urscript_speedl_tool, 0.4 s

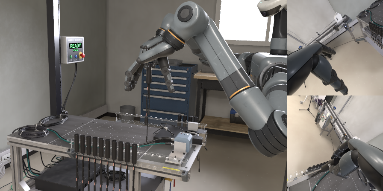R 32 146 1316, -3 100 -3, -93 -3 -36, 18, tips 16 28 123, 25 63 125, 6 62 124, -14 42 56. L 26 156 834, 0 100 0, 97 0 -23, 96, tips 17 13 122, 29 -106 123, 6 -107 125, -18 -107 121. Base. Camera 570, 1 21 98, 100 -3 0

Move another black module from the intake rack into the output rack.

speedl(in_tool([-0.190, -0.145, -0.004, -0.02, 0.00, 0.66]), a=5) # right
rq_move(250) # right
set_thumb([0.000, 0.000, 0.000]) # right
set_index([0.000, 0.000, 0.000]) # right
set_middle([0.000, 0.000, 0.000]) # right
set_ring([0.000, 0.000, 0.000]) # right
speedl(in_tool([0.000, 0.000, 0.000, 0.00, 0.00, 0.00]), a=5) # left
rq_move(0) # left
set_thumb([0.000, 0.000, 0.000]) # left
set_index([0.000, 0.000, 0.000]) # left
set_middle([0.000, 0.000, 0.000]) # left
set_ring([0.000, 0.000, 0.000]) # left
set_base([0.000, 0.000, 0.000])
